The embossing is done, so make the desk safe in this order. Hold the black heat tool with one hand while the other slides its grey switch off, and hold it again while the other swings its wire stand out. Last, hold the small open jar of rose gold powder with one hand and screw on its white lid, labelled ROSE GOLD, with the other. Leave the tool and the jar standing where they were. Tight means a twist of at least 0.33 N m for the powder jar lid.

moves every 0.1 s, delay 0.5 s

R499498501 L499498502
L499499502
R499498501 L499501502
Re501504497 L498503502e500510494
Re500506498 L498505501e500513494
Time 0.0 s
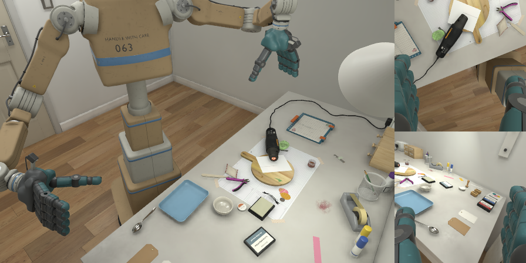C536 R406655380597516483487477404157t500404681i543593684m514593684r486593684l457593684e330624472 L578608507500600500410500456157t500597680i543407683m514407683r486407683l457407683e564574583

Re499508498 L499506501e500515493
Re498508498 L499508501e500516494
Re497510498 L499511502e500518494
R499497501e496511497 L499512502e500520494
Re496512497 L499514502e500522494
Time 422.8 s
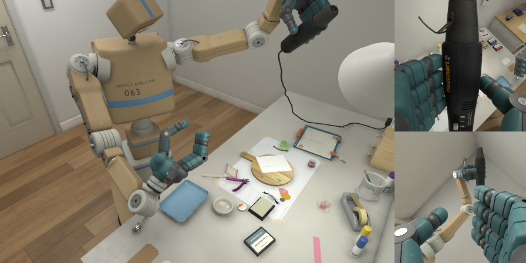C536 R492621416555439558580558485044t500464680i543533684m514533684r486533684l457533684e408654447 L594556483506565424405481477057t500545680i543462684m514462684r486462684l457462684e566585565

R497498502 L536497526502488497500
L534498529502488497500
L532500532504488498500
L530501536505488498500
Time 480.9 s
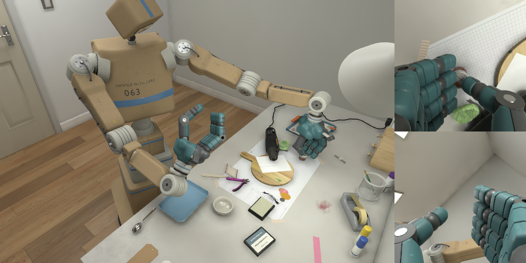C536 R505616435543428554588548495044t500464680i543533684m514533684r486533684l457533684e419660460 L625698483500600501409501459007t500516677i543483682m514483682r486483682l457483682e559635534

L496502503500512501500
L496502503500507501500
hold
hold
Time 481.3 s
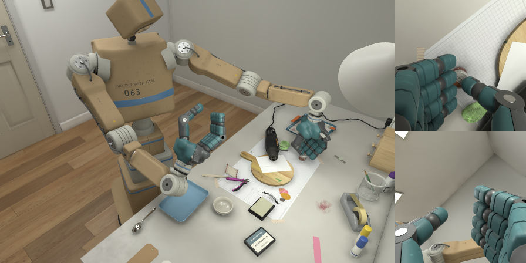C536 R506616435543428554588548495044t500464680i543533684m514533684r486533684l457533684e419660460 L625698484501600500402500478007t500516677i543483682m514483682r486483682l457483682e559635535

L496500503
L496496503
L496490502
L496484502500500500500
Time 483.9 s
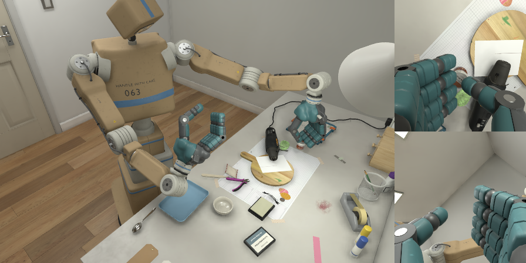C536 R506616435543428555588548495044t500464680i543533684m514533684r486533684l457533684e419660460 L615675479495599488401494489007t500516677i543483682m514483682r486483682l457483682e562633545

L459468488495496508500
L460468489496496508500
L460467489496496508500
L459467488496496508500
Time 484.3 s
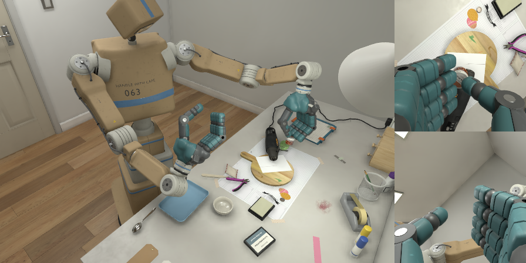C536 R506616435542428555588548495044t500464680i543533684m514533684r486533684l457533684e419660460 L599662473488596474403483482007t500516677i543483682m514483682r486483682l457483682e564633554

L460467488496496507500
L460467488496496507500
L460467489497497507500
L460467489497497508500
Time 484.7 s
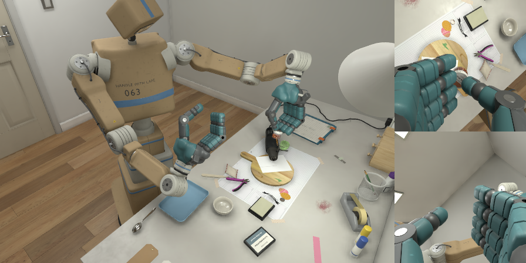C536 R506616435542428554588548495044t500464680i543533684m514533684r486533684l457533684e419660460 L581650468480592466407472478007t500516677i543483682m514483682r486483682l457483682e565631556

L460467488497497508500
L460467489497497507500
L460467489497496507500
L460467490497496507500
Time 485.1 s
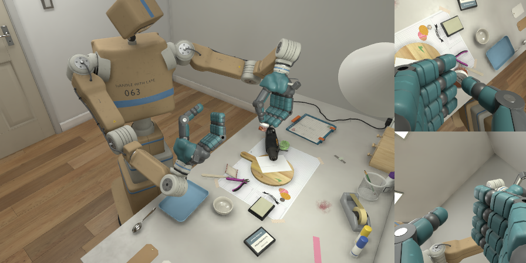C536 R506616435542428554588548495044t500464680i543533684m514533684r486533684l457533684e419660460 L564636463474588460412462473007t500516677i543483682m514483682r486483682l457483682e565628554

L460467490497497507500
L461468490497497507500
L463470490497497507500
L466473492497497506500
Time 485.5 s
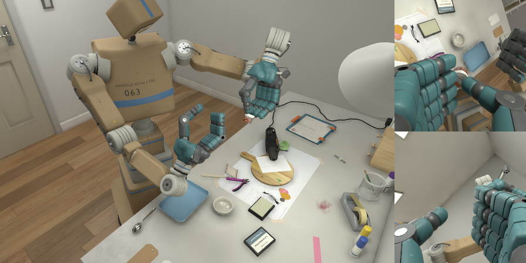C536 R506616435542428554588548495044t500464680i543533684m514533684r486533684l457533684e419660460 L548622457467583455417452471007t500516677i543483682m514483682r486483682l457483682e565625546

L473477494498498505500
L478481495498499504500
L485487497
L490492499499499501500
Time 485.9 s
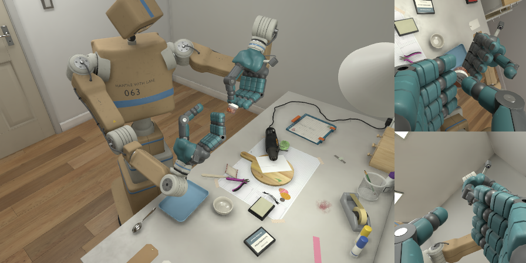C536 R506616435542428554588548495044t500464680i543533684m514533684r486533684l457533684e419660460 L531609452462578450425442468007t500516677i543483682m514483682r486483682l457483682e562623535

L495495500
hold
hold
hold
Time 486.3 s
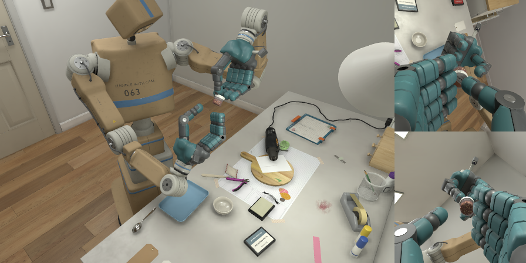C536 R506616435543428554588548495044t500464680i543533684m514533684r486533684l457533684e419660460 L519599449458573446430436467007t500516677i543483682m514483682r486483682l457483682e559620527

hold
hold
hold
hold
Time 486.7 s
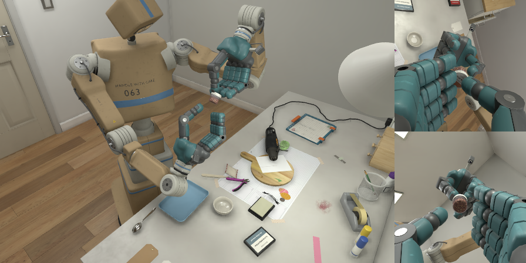C536 R506616435543428554588548495044t500464680i543533684m514533684r486533684l457533684e419660460 L516597449458572445431435467007t500516677i543483682m514483682r486483682l457483682e558619525

R498497503
R499495504
R501493506
R502491508
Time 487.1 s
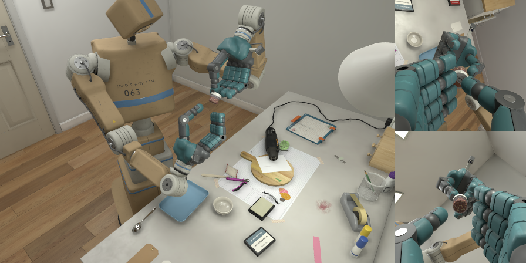C536 R506616435543428554588548495044t500464680i543533684m514533684r486533684l457533684e419660460 L516597449458572445431435467007t500516677i543483682m514483682r486483682l457483682e558619525

R503489510
R504487511
R504488510
R502490509
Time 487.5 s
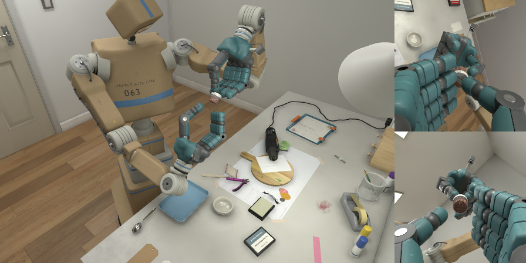C536 R506615436543428554588548495044t500464680i543533684m514533684r486533684l457533684e419661461 L516597449458572445431435467007t500516677i543483682m514483682r486483682l457483682e558619525

R501493506
R500495504
hold
hold
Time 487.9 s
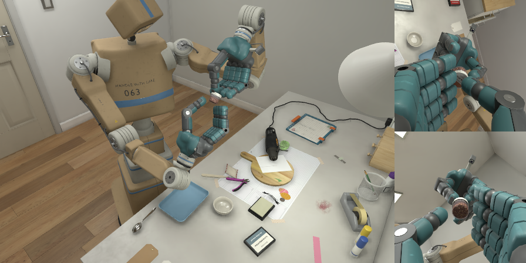C536 R508611440543428555588548495044t500464680i543533684m514533684r486533684l457533684e421662463 L517597449458572445431435467007t500516677i543483682m514483682r486483682l457483682e558619525

hold
Rt500504501i500494500m500494500r500494500l500494500
hold
Rt500505500i500494500m500494500r500494500l500494500
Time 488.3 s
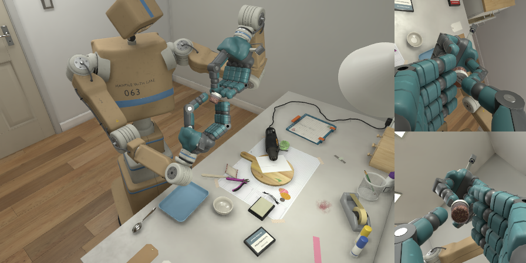C536 R510609442543428554588548495044t500464680i543533684m514533684r486533684l457533684e422662464 L516597449458572445431435467007t500516677i543483682m514483682r486483682l457483682e558619525

Rt500506500i500494500m500494500r500494500l500494500
Rt500506500i500494500m500494500r500494500l500494500
Rt500506500i500494500m500494500r500494500l500494500
Rt500501500i500494500m500494500r500494500l500494500
Ri500494500m500499500r500494500l500494500
Ri500494500m500501500r500494500l500494500
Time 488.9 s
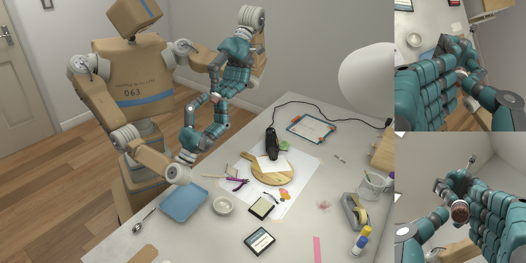C536 R510609442543428554588548495035t500467681i543528684m514528684r486528684l457528684e422662464 L516597449458572445431435467007t500516677i543483682m514483682r486483682l457483682e558619525

Ri500493499r500499499l500493499
Ri500493499m500502499l500493499
L498499501500500500500
hold
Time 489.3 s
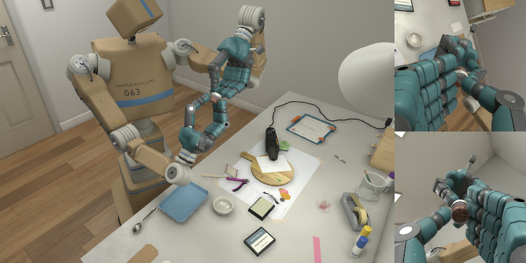C536 R510609442543428554588548495025t500471681i543522684m514522684r486522684l457522684e422662464 L517597449458572445431435467007t500516677i543483682m514483682r486483682l457483682e558619525

hold
hold
hold
Ri500497499l500497499
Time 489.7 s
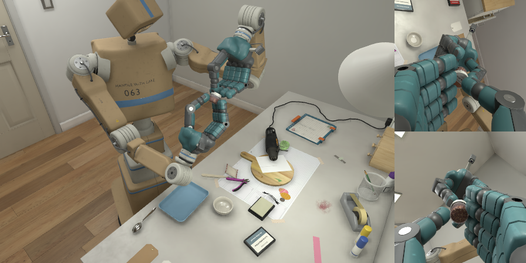C536 R510609442543428554587548495025t500469681i543520684m514520684r486520684l457520684e422662464 L516597449458572445431435467007t500516677i543483682m514483682r486483682l457483682e558619525

Rt500512496i500494498m500494498r500494498l500494498
Rt500522492i500490497m500490497r500490497l500490497
Rt500530487i500486495m500486495r500486495l500486495
Rt500528488i500487495m500487495r500487495l500487495
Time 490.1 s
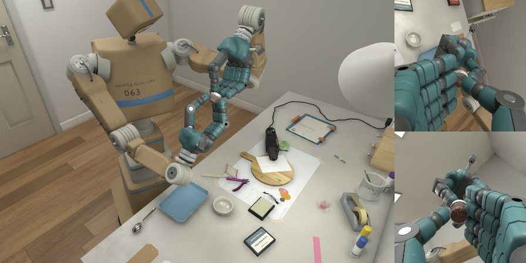C536 R510609442543428554587548495025t500469681i543519684m514519684r486519684l457519684e422662464 L516597449457572445431435467007t500516677i543483682m514483682r486483682l457483682e558619525

hold
hold
hold
hold
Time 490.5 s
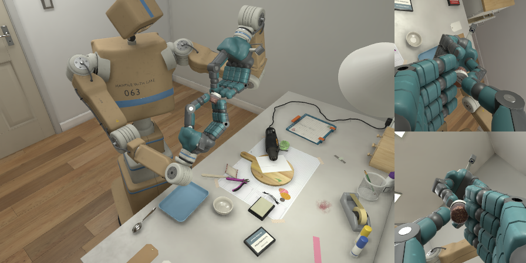C536 R510609442543428554587548495022t500471680i543519684m514519684r486519684l457519684e422662464 L516597449457572445431435467007t500516677i543483682m514483682r486483682l457483682e558619525

hold
R497497502501498500500 L498498501491516488500
L498498501482532477500
R498497502501498501500 L498499501478538472500
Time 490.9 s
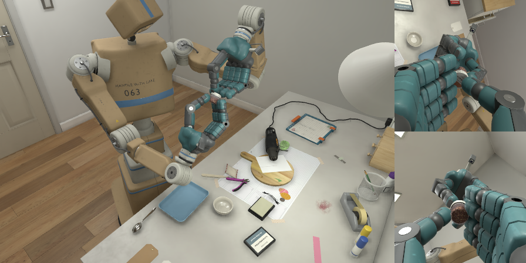C536 R510609442543428554587548495021t500472680i543518684m514518684r486518684l457518684e422662464 L516597449458572445431435467007t500516677i543483682m514483682r486483682l457483682e558619525

R498497502501497501500 L498500502478538472500
R498497502501497501500 L497500502478538472500
R498497502501498501500 L498500502478538472500
R498497502501498501500 L498501502478539472500
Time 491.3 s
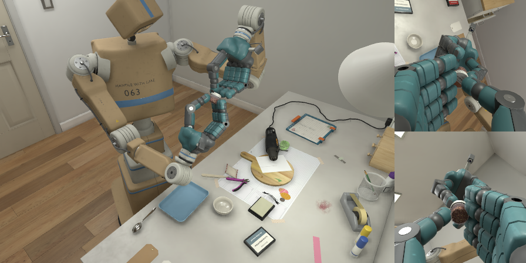C536 R510609442543428554587549496021t500472680i543518684m514518684r486518684l457518684e422662464 L516597449458572445424439477007t500516677i543483682m514483682r486483682l457483682e558619525

R498496502502497501500 L498501502479538472500
R499496502502497501500 L498501501479538472500
L498502501479538472500
R498496502501498501500 L498502501479539472500
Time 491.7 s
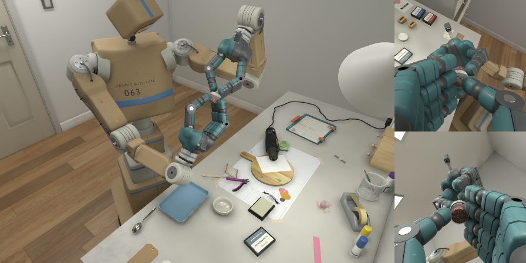C536 R510609442543428555586551500021t500472680i543518684m514518684r486518684l457518684e422662464 L516597449458572445411479540007t500516677i543483682m514483682r486483682l457483682e558620525

R498495503501497501500 L498502501479539472500
R499495503501497501500 L499502500479539472500
R499495502501497501500 L499502500479538472500
R499495503501498501500 L499502500479538472500
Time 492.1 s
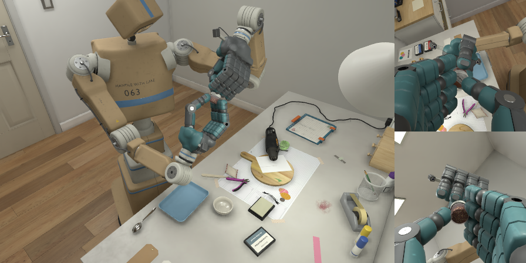C536 R510609442543428554585553504021t500472680i543518684m514518684r486518684l457518684e422662465 L516598449458572445450532580007t500516677i543483682m514483682r486483682l457483682e559620526

R498495503502498501500 L498502499479538472500
R498495503502497501500 L498502499479538472500
R499494503 L498502499478538471500
R499494503501498501500 L499502498478538471500
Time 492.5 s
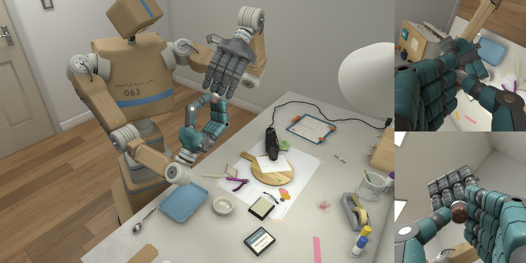C536 R510609442543428555583555507020t500472679i543518684m514518684r486518684l457518684e422662464 L516598449458572445518566573007t500516677i543483682m514483682r486483682l457483682e559620526

R499494504501497501500 L498502498479538472500
R499494504501497501500 L498502498479538472500
R499494504501498500500 L498502498480535473500
R499494504501499500500 L497502498488522483500
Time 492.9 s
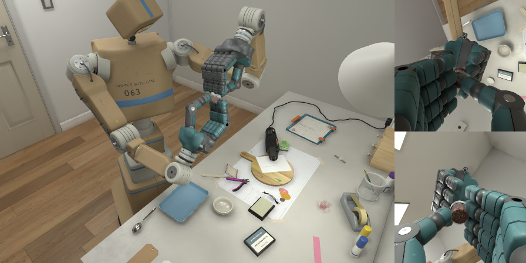C536 R510609442543428554582557511020t500473679i543519684m514519684r486519684l457518684e422663465 L517598449457572445575562522007t500516677i543483682m514483682r486483682l457483682e559620526

L497502499496508494500
R499494504500499499500
hold
hold
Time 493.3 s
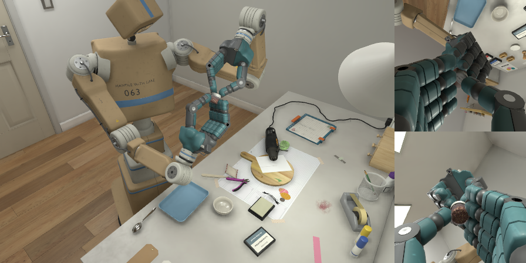C536 R510609442543428555580559514020t500473679i543519684m514519684r486519684l457519684e422662464 L517598448457572445589521459007t500515677i543482682m514482682r486482682l457483682e559620526

hold
hold
hold
L497503499498504497500
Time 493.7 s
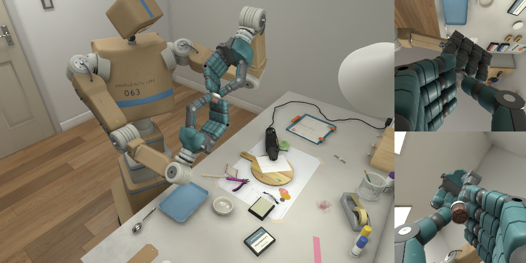C536 R510609442543428554579559515020t500473679i543519684m514519684r486519684l457519684e422662465 L517598448457572446580502440007t500515677i543483682m514483682r486482682l457483682e558620525

L497503498495508494500
L497503498494510493500
L497503498495510493500
L496502498495510492500
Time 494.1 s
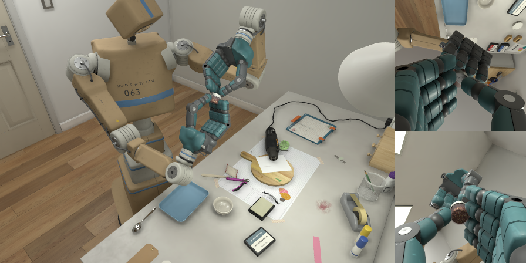C536 R510609442543428554579559516020t500473679i543519684m514519684r486519684l457519684e422662464 L517598448457572445580502440007t500515677i543483682m514482682r486482682l457483682e558620525

L496502498494510493500
L496502499496507495500
R499494505
L497502499
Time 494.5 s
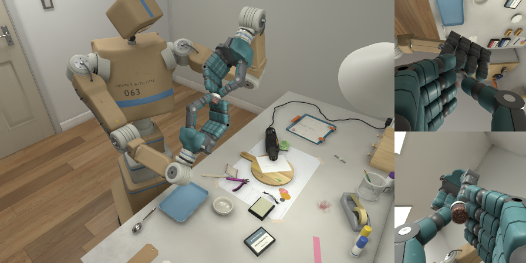C536 R510609442543428554579559515020t500473679i543519684m514519684r486519684l457519684e422662464 L517598448458572445574493433007t500515677i543483682m514482682r486482682l457483682e558620525

hold
hold
L497502499498503498500
L497502499497505496500
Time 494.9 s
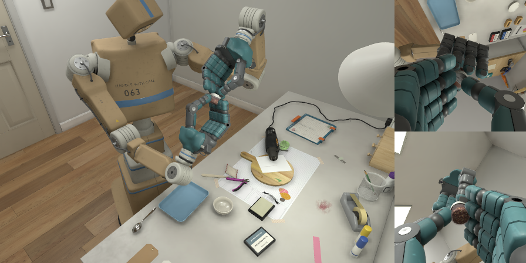C536 R510609442543428554580559515020t500473679i543519684m514519684r486519684l457519684e422662464 L517598448458572445564481426007t500515677i543483682m514482682r486483682l457483682e558620525

L497502499498504497500
hold
hold
L496502499499502499500
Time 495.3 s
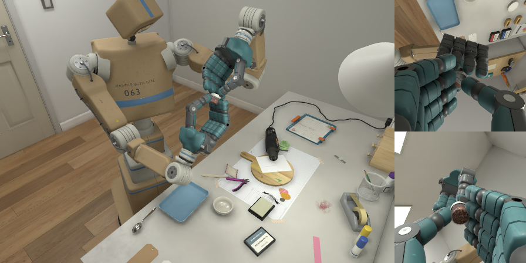C536 R510609442543428554580558515020t500473679i543519684m514519684r486519684l457519684e422662464 L517598448458572445564481425007t500515677i543483682m514483682r486483682l457483682e558620525

L496502499497506496500
L496501498495509494500
L496501498
L496502499499503498500
